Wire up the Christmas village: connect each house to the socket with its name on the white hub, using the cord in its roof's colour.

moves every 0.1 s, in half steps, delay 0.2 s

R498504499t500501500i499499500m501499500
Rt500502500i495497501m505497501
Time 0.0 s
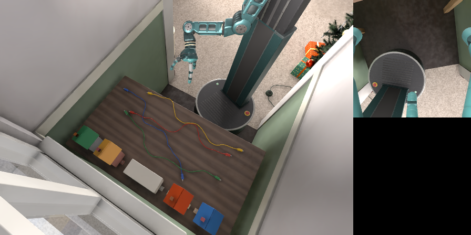C566 R511745436483594472472523593148t500416653i573542653m427542653e577676456

Rt500521506i484491505m516491505
R498502499t500523506i484491504m516491504
Rt500523505i484491503m516491503
Rt500527501i484491502m516491502
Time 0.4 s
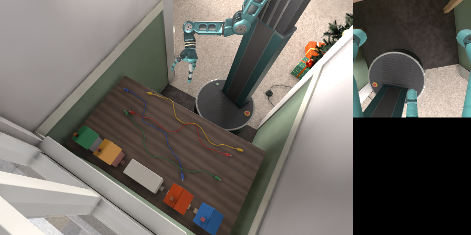C566 R511745436483594472471523593131t500427656i564537655m436537655e577676456

Rt500530498i484491501m516491501
Rt500530495i484491500m516491500
Rt500529492i484491499m516491499
Rt500527489i484491498m516491498
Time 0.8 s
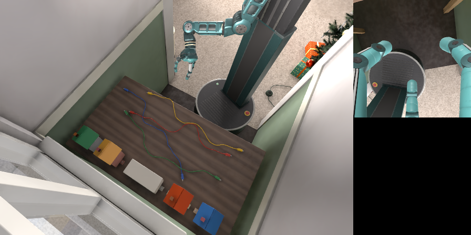C566 R511745436483594472471523593078t500462658i545526658m455526658e577676456

Rt500526486i485491497m515491497
Rt500524484i487492496m513492496
Rt500521482i490494496m510494496
Rt500517485
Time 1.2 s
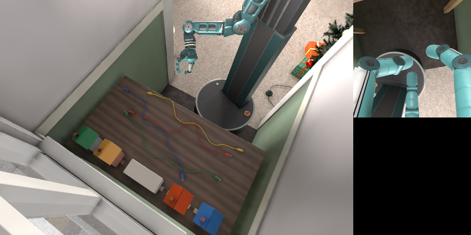C566 R511745436483594472471523593027t500496644i526515655m474515655e577676456

Rt500515486
Rt500513483
R497506498t500512484
hold
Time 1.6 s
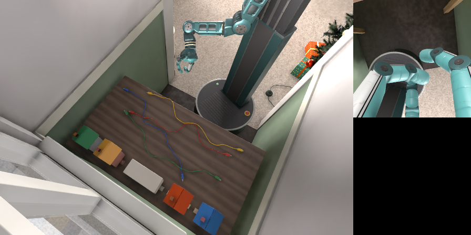C566 R511745436483594472471523593025t500519625i519511652m481511652e577676456

Rt500504492
Rt500501495
Rt500500495
Rt500500495
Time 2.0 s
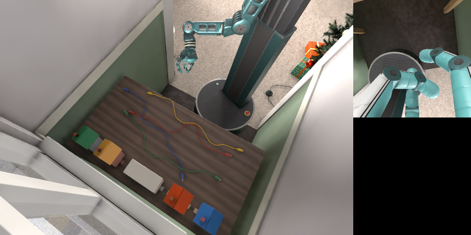C566 R511745436483594472471523593032t500529609i519511652m481511652e577676456

R499504507506496502500t500500497
R502506514512490507500
R503506522519484512500
R504504528523480513500t500500501
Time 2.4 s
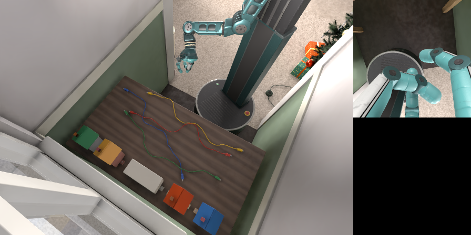C566 R511745437482595474470520593032t500529604i519511652m481511652e577676456

R504502534526478512500t500501502
R505500536526476512500
R505498536526476512500
R503496538527476511500
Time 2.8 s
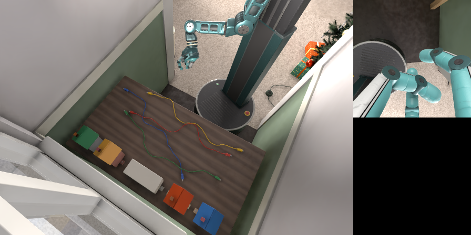C566 R512746444477596486455502589032t500529606i519511652m481511652e579677455

R505494539528478509500
R507492541528478509500
R507488541528478509500
R507486541528476506500
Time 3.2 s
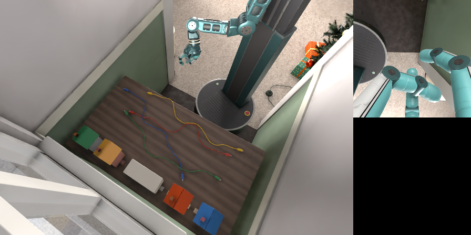C566 R513744452470595499442482579032t500530606i519511652m481511652e583677455

R508482542529476505500
R508480542529478505500
R509478540528480504500
R509478537526482502500
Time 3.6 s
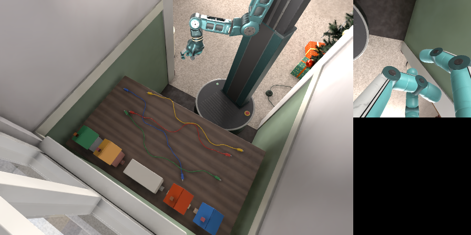C566 R515740462464592512431465563032t500530606i519511652m481511652e587677454

R508482529522486502500
R505488519516490499500
R503496510
R499500502503498500500
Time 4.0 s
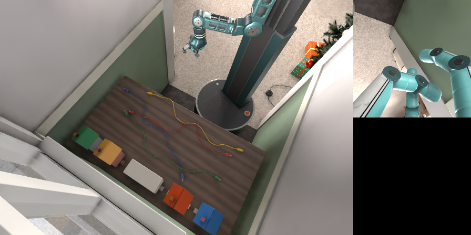C566 R517735469460589523425454548032t500530606i519511652m481511652e590677453

R498502499502500501500
hold
hold
B501500500
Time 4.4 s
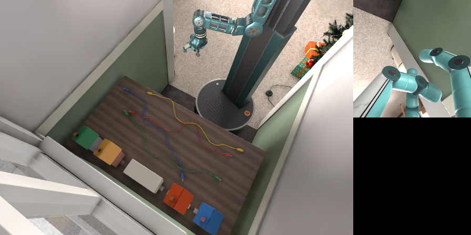C566 R517735470460588524425453546032t500530606i519511652m481511652e591677453

B508500503
B520500508
B535500514
R491506493 B547501519
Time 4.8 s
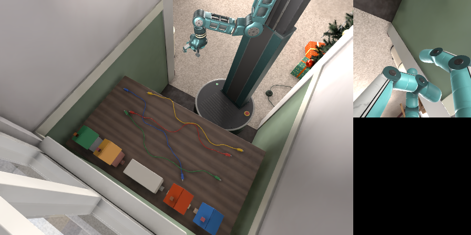C566 R516734469459588524425453546032t500530606i519511652m481511652e590677453

B557501524
B563502525
B566501524
B566501524
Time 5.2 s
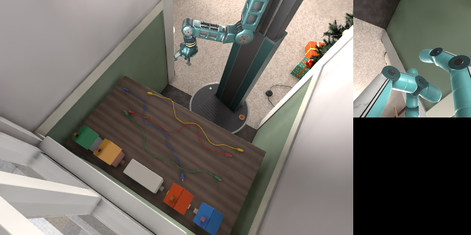C566 R500735451458588522422453542032t500530606i519511652m481511652e577677441

B562501523
B554501523
B545501518
B532501512
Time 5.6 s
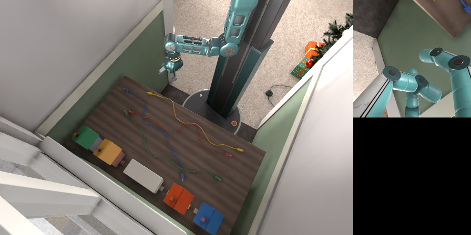C566 R480735427457588519419453536032t500530606i519511652m481511652e560677422

B519500507
hold
hold
hold
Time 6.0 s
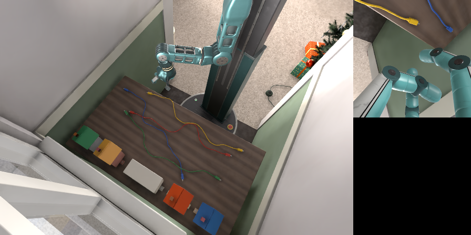C566 R472735415457588518418453533032t500530606i519511652m481511652e550677411

hold
hold
hold
hold
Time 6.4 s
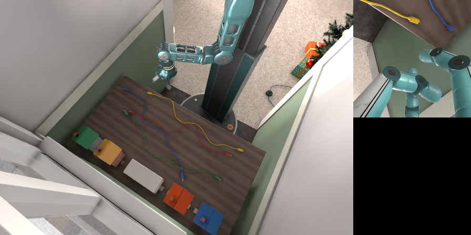C566 R474735416456588518418453533032t500530606i519511652m481511652e550677411

hold
hold
hold
hold
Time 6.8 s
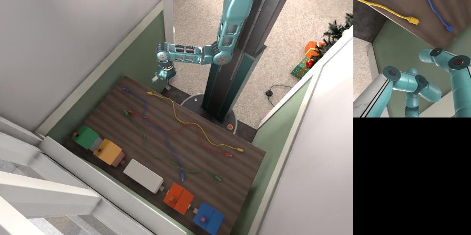C566 R473735416456588518418453533032t500530606i519511652m481511652e550677411

B508500500
B523500499
B540500499
B549500499
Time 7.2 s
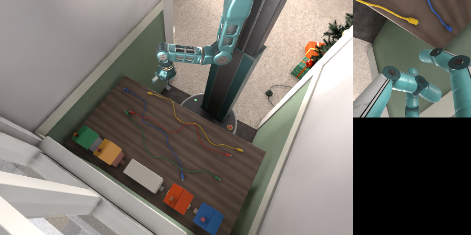C566 R472735415456588517419453534032t500530606i519511652m481511652e549677411

B551500500
B545500500
B531500500
B515500499
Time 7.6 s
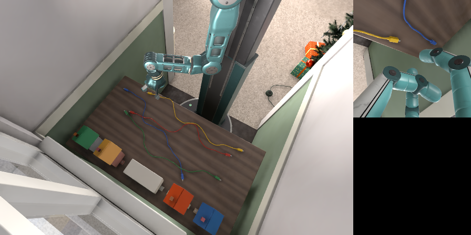C566 R458735400456588518418453534032t500530606i519511652m481511652e537677398

B512500499
B524500498
B541500498
B551500497
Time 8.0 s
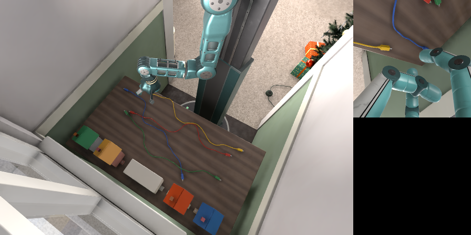C566 R454735396456588518419453534032t500530606i519511652m481511652e530677391

B551500497
B543500498
B528500499
hold
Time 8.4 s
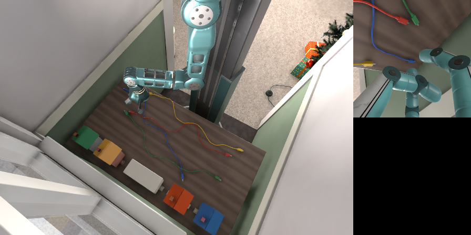C566 R438735380457588519419453534032t500530606i519511652m481511652e518677378

hold
hold
hold
hold
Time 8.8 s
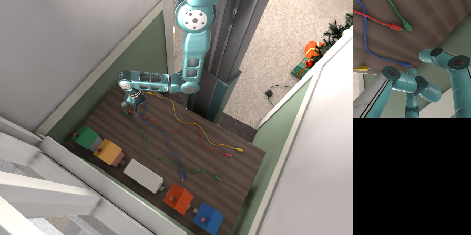C566 R437735379456588518419453535032t500530606i519511652m481511652e513677373

hold
hold
hold
hold
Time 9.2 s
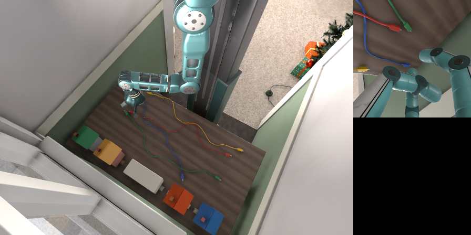C566 R436735378457588518419453534032t500530606i519511652m481511652e513677373

hold
hold
R497510498e500506500
R500524500e500522500
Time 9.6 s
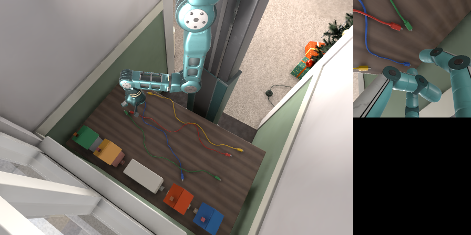C566 R436735379456588518419453534032t500530606i519511652m481511652e513677373

R502540501e500538500
R502552501e500546500
R500556500e500546500
R498554499e500544500
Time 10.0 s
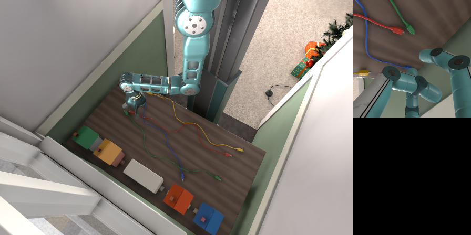C566 R436740378457588518419453534032t500530606i519511652m481511652e513681373

R498548499e500544500
R500546500e500544500
R500540500e500544500
R502526501e500540500
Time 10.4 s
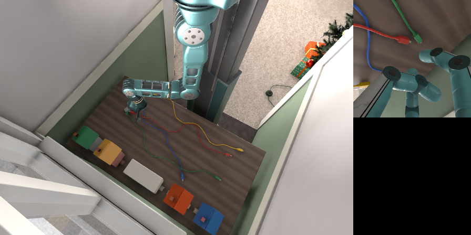C566 R436751378457588518419453534032t500530606i519511652m481511652e513690373

R500512500
hold
hold
hold
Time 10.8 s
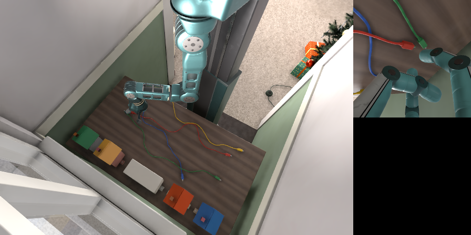C566 R436755378456588518419453534032t500530606i519511652m481511652e513698373

R500502500
R499510502
R498528503498500496500
R496544505498500493500
R495550504498500493500
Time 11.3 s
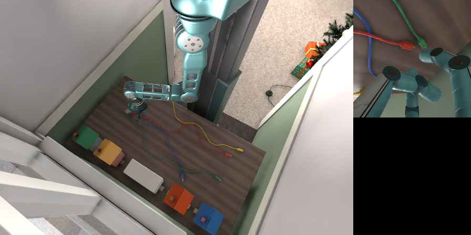C566 R436755378456588518419453534032t500530606i519511652m481511652e513698373

R496546502498500493500
R499536502
R500524500
R502518501
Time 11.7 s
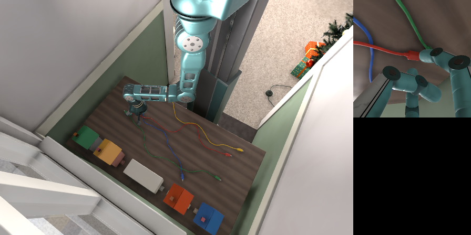C566 R435764379461590517417457535032t500530606i519511652m481511652e509698373

R500514500
hold
hold
Ri500500501m500500501
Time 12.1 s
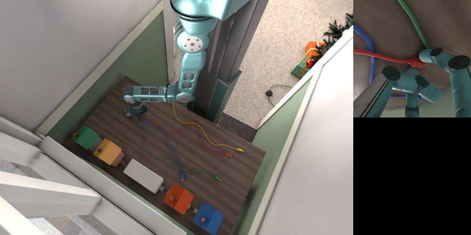C566 R435768379461591517416458535032t500530606i519511652m481511652e508698373

hold
Ri501501501
Rm499501500
R499502502500498500500
R499498502500496500500i502501500
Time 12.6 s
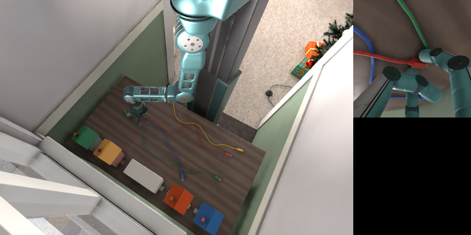C566 R435768379461591517417458535032t500530606i518511653m482511653e508698373

R499498502500496500500
Ri500500499
Rm501500500
Ri499499500
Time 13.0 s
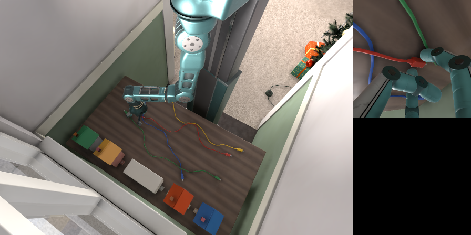C566 R435768379461591516416458533034t500530606i520512653m481511653e508698373

hold
Ri493496501m507496501
hold
Ri493496500m507496500
Ri494496499m506496498
Ri493496499m507496498
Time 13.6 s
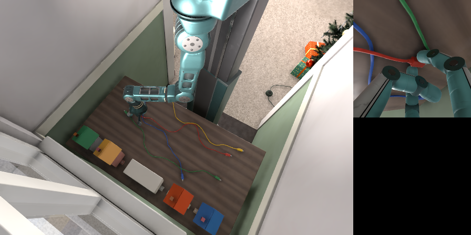C566 R435768379461591516416458533025t500530606i514508653m486508654e508698373

Ri491495498m510494497
Ri490494497
Ri488493495m512493495
Ri486492492m514492492
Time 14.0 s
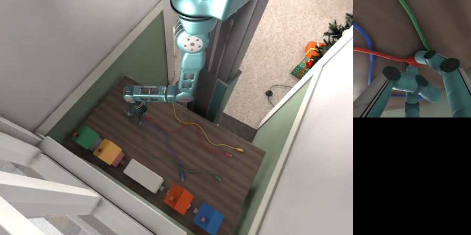C566 R435767379461591516416458533022t500530606i512507655m488507655e508698373

hold
hold
R501482498
R505458494500496500500
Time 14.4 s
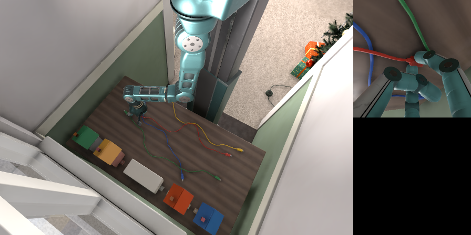C566 R435767379461591516416458533022t500530606i512507655m488507655e508698373

R509448479502484504500
R515454461502472507500
R520466452503464510500
R519476449503462510500
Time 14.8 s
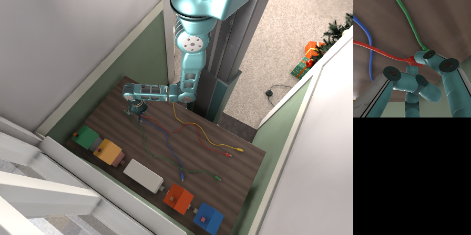C566 R436759377458590513414456527022t500530606i512507655m488507654e510698373

R519486449501462508500
R518490448499462507500
R518494448499462504500
R518496448500462503500
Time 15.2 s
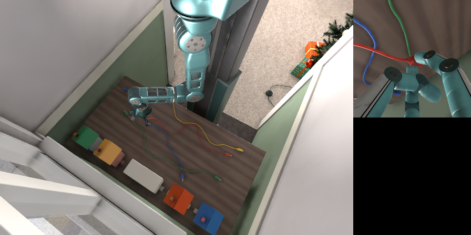C566 R440754366451587502413450504022t500530606i512507655m488507654e518697374

R518498448499462502500
R518498448499462502500
R518500448500462500500
R516502447500460500500
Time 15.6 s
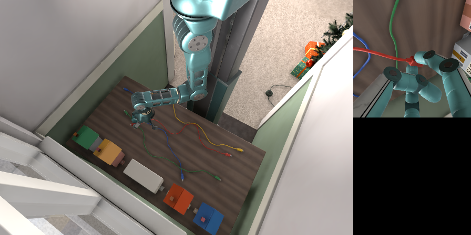C566 R444753355450586489416449481022t500530606i512507655m488507654e521697376

R516504447498460499500
R516506447498462499500
R515506448501462498500
R513504447501462498500
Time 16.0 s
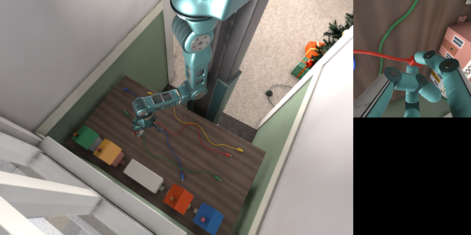C566 R447753343455586475425449458022t500530606i512507655m488507655e521697377

R515502445500462500500
R516502447498462499500
R515502448498462499500
R511502450499466502500
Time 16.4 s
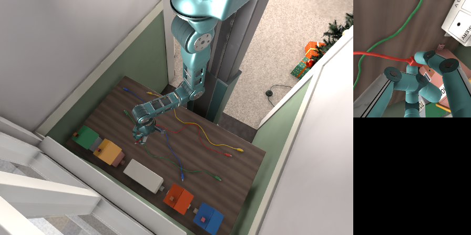C566 R451753332463586465439449440022t500530606i512507655m488507655e517697377

R503502454499474502500
R495500461497484500500
R492500474498492499500
hold
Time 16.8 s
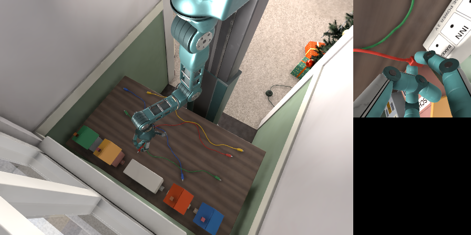C566 R453753322471586457453449428022t500530606i512507655m488507654e514698375

hold
hold
hold
hold
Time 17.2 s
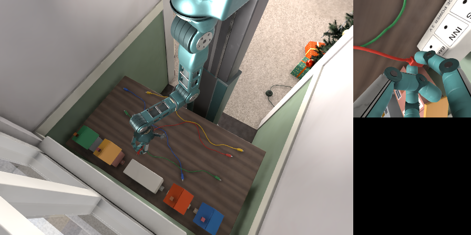C566 R452753320473586456454449427022t500530606i512507655m488507654e511698373

R502502501
hold
hold
hold
hold
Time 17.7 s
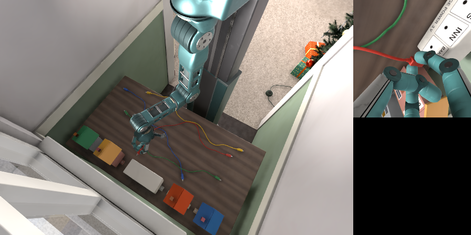C566 R452753320473586456454449427022t500530606i512507655m488507654e512698373

R502510494
R506520489503500500500
R508528481505500496500
R508530476505500496500
R506526476504498498500
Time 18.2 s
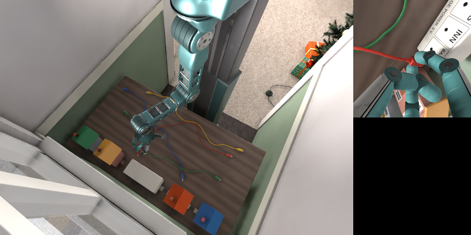C566 R453755319473586457454449427022t500530606i512507655m488507654e511698373

R502518481504498498500
R498510486
R497506490
R496502492
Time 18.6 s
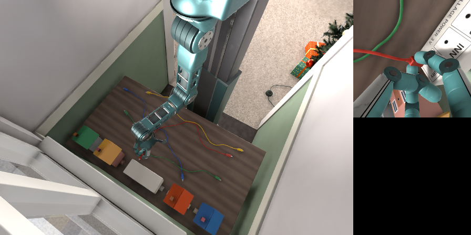C566 R454760315475588460454452425022t500530606i512507655m488507654e508697370

R496502495
R495502494
R495502494
R495502491
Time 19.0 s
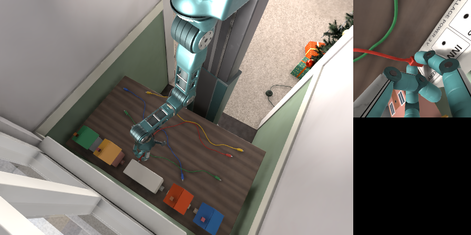C566 R453760313475588460454453425022t500530606i512507655m488507654e507697369

R495502491
R491502488
R491502485
R489502484
